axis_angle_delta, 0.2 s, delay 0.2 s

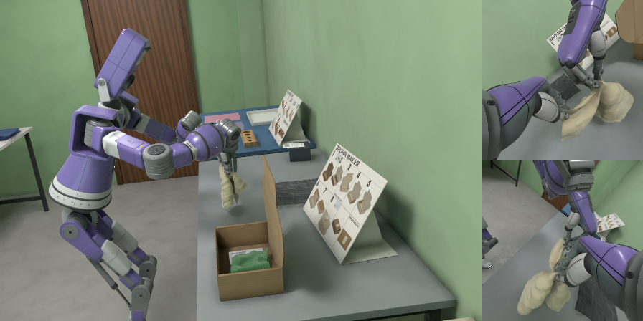R 515 -138 190, 0 2 -100, 0 100 2, 0, tips 15 40 124, 23 51 126, 5 50 126, -12 47 122. L 504 -40 189, 9 -2 -100, -98 16 -9, 0, tips 16 -43 125, 23 -56 127, 3 -48 125, -12 -47 122. Base. Camera 492 -1744 779, 5 94 -33, 99 -8 -9

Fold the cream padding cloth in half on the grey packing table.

right position: 0.0 -0.1 -0.1; rotation: -0.94 -0.14 0.31 0.2; thumb: 0.4 2.9 -1.4; index: -0.4 -1.8 -0.9; middle: 0.0 -1.1 -0.6; ring: 0.0 0.0 0.0
left position: 0.0 0.1 -0.1; rotation: 0.77 0.16 0.61 0.2; thumb: 0.3 -3.2 -1.7; index: -0.4 2.3 -1.0; middle: 0.2 0.8 -0.5; ring: 0.0 0.0 0.0
base: 0.0 0.0 0.0
